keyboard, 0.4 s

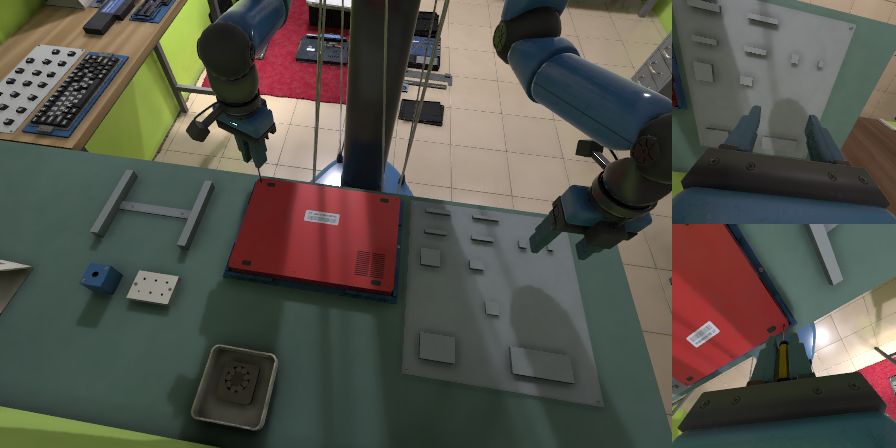R -151 532 473, 0 100 0, -86 0 51, 18. L 368 497 262, 0 100 0, 99 -1 -16, 63. Base. Camera 633, 1 86 52, 100 -2 0

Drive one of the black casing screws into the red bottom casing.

R> f4 e10 x17
